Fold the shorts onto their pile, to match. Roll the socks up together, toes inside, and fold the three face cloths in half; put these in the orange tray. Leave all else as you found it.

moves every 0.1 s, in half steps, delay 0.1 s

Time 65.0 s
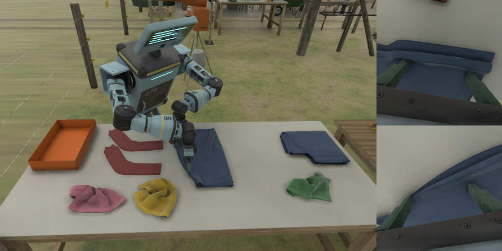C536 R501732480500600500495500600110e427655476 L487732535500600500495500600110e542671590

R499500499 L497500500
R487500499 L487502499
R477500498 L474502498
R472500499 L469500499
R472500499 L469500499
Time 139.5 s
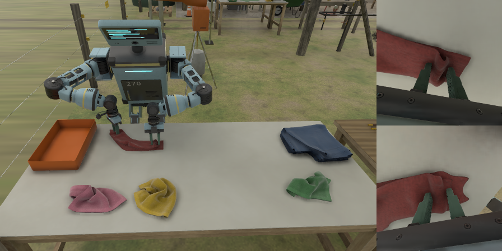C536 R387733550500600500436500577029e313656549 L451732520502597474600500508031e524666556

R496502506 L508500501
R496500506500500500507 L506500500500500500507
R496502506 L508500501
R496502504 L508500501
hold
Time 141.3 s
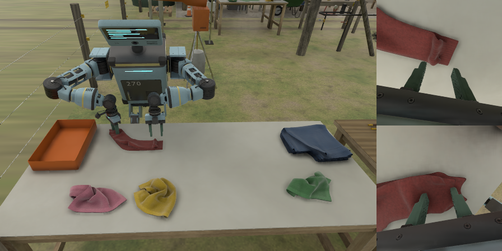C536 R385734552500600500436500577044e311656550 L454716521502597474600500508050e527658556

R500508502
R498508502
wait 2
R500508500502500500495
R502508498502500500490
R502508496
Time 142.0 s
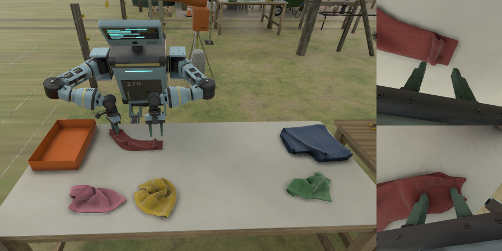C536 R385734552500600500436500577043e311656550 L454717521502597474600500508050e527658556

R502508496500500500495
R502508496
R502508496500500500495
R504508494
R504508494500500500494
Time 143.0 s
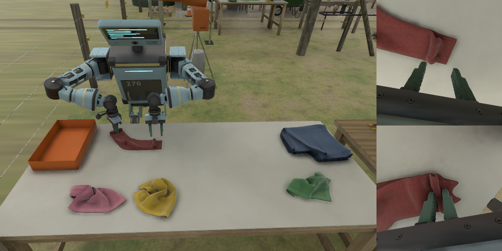C536 R387734550500600500436500577013e312656549 L454716521502597474600500508050e527658556

hold
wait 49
L498500498
L494498494498502502500
R500508498 L487494483493506508500
L478490470489510511500
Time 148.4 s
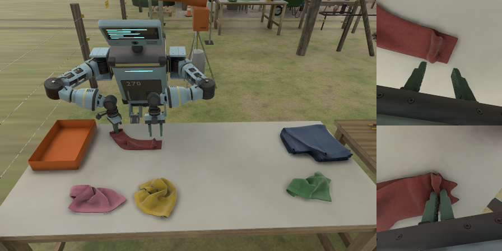C536 R387734550500600500436500577006e313656549 L453716520500596473600502507050e527658556

L469484460483516515500e502494500
L461476453477520518500e506492502
L456466445471524520500e504496502
L448456438466530522500e504498502
L445446434460534521500e504498502
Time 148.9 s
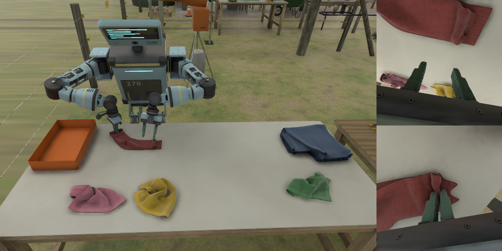C536 R387734550500600500436500577006e313656549 L441708506475585453597519483050e528656557

L444432436456536521500e504498502
L444420442451538519500e504498502
L448412448447540516500e508500505
L449406458443542514500e508498505
L454404469441540512500e508498505
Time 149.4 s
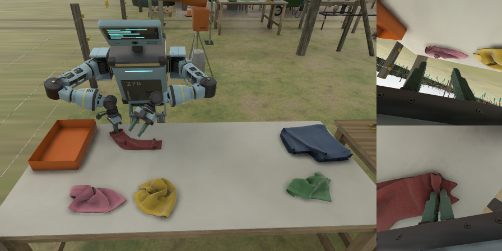C536 R387734550500600500436500577006e313656549 L426686491443551436579515441050e529656557

L459404481441538508500
L466410494441538506500
L472416504444536504500
L475426512448532502500
L479436517452528501500
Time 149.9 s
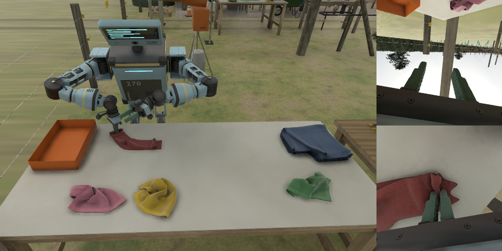C536 R387734550500600500436500577006e313656549 L418663490421516441556483419050e530654558

L485448519458524501500
L489458519464520499500
L493470518472516500500
L495480514480512501500
L497490508488508499500
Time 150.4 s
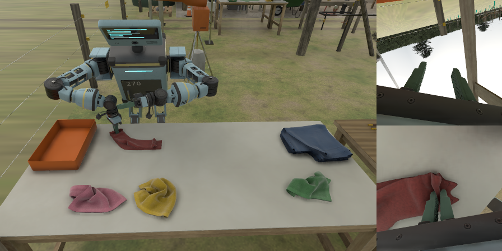C536 R387734550500600500436500577006e313656549 L414651495410498455540455421050e531654558

hold
hold
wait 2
L500500498
R500500496
R503476492496502498500
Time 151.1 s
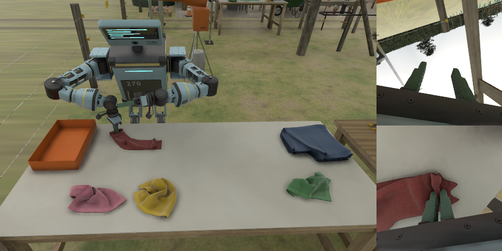C536 R387734550500600500436500577006e313656549 L414650496409497458538452421050e531654558

R507450488490502493500
R507438488489502491500e487460507
R507436488491504491500e485462509
R507436488490504493500e485470509
R505440486490502493500e489468509
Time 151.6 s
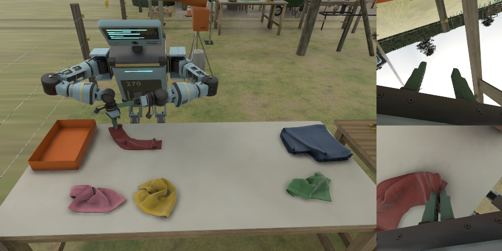C536 R389719547506599492439510578006e309648551 L414650496409497458538452421050e531654558

R506444476490502493500
R506444468492502493500
R506446466492502493500
R506446466490502493500
R506446466490504493500
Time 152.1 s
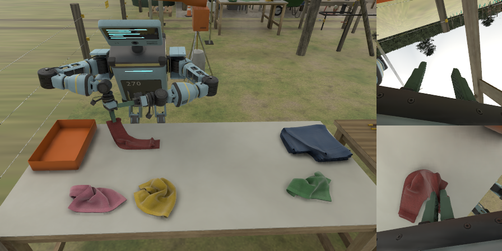C536 R390704539512598483441521578006e306641554 L414650495409497458538452421050e531654558

R506446466492504493500
R506446466490502493500
R506446466490502493500e493476508
R506446466490502493500e498476506
R504448466492504493500e500480506 L500500500500500500503
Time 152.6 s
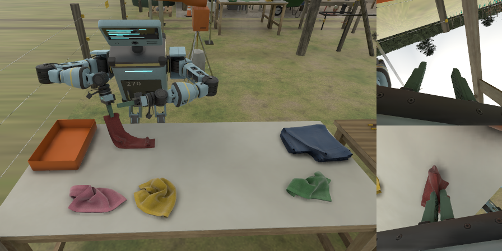C536 R392689530518595475445531577006e305635555 L414650495409497458538452421050e531654558

R503452462492504495500e502478504
R501454458494504498500e504482500 L500500500500500500504
R501456458494506498500
R503456458494506498500 L500500500500500500503
R503454458494506498500
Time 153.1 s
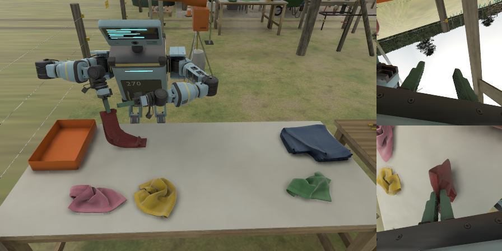C536 R393677520520593469449537578006e306631556 L414650495409497458538452421056e531654558

R501456458494506496500 L500500500500500500504
R501456456494506496500
R501456456494506498500 L500500500500500500503
R501456458496506498490
R501456458496506498500 L500500500500500500503
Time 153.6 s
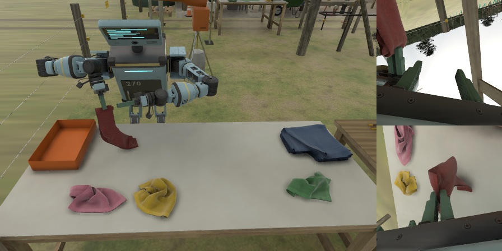C536 R393665508521591463455542578006e310627554 L414650495409497458538452421066e531654558

R501454458494504498500e516476497
R501454458492504495500e516478497 L500502500500500500503
R501454458494506496500
R501456456494506498500 L500500500500500500503
R501456456494506498500
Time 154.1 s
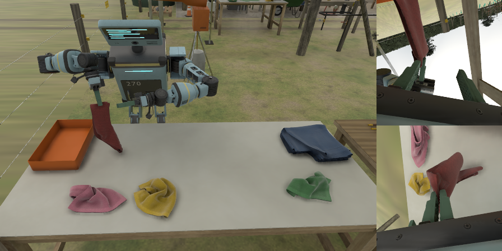C536 R393651495521588458460547579005e315621552 L414650495409497458538452421075e531654558

R501460464494506498500
R501476480
hold
hold
hold
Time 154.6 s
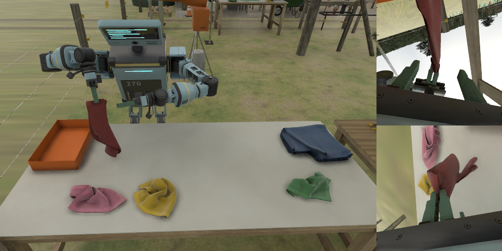C536 R394644489521587455463550578005e318619551 L414650495409497458538452421075e531654558

hold
hold
hold
hold
hold
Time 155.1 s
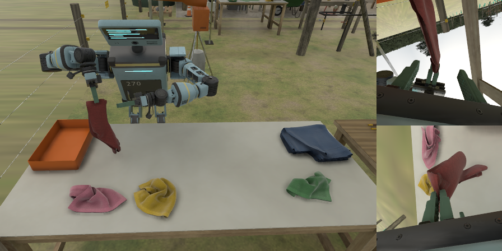C536 R394644489521587455463550578005e318620551 L414650495409497458538452421075e531654558

hold
hold
hold
hold
hold
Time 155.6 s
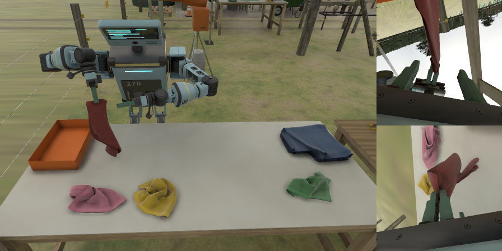C536 R394644489521587455463550578005e318620551 L414650495409497458538452421075e531654558

hold
hold
hold
hold
hold
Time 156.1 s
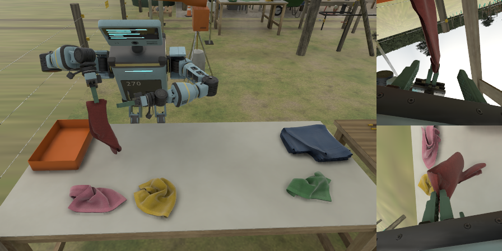C536 R394644489521587455463550578005e318620551 L414650495409497458538452421075e531654558

hold
hold
hold
hold
hold
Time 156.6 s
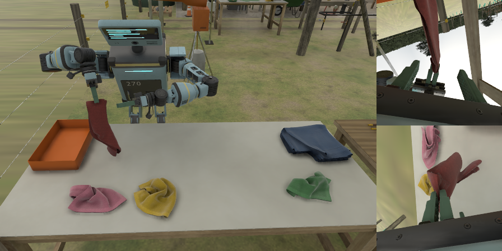C536 R394644489521587455463550578005e318620551 L414650495409497458538452421075e531654558

hold
hold
hold
hold
R517502509
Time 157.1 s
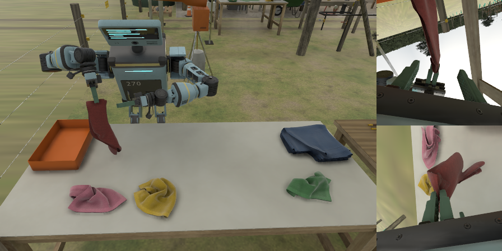C536 R394644489521587455463550578005e318620551 L414650495409497458538452421075e531654558

R535502517
R545500519
R543500519
R543502519500500498500
R543502519
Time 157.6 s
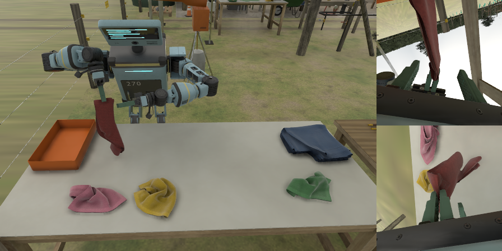C536 R402645493521587455463550578005e323618549 L414650495409497458538452421075e531654558

R543502521
R543500521e526484496
R541500519
R537502517
R523502510
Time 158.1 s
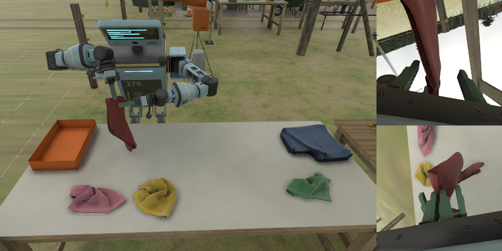C536 R415645499521587455463550578005e332615547 L414650496409497458538452421075e531654558

hold
hold
hold
R500500500
hold
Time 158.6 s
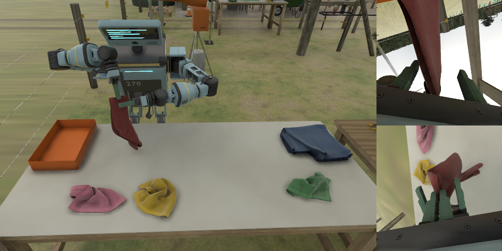C536 R417645500521587455463550578005e333615547 L414650495409497458538452421075e531654558

hold
hold
hold
hold
hold
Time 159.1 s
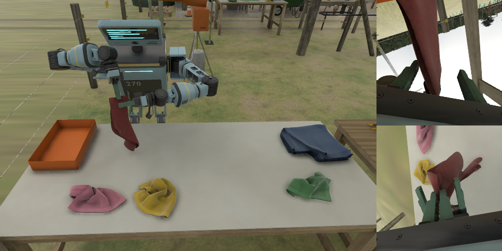C536 R417645500521587455463550578005e333615547 L414650495409497458538452421075e531654558

hold
L500500500500500500488
hold
hold
hold
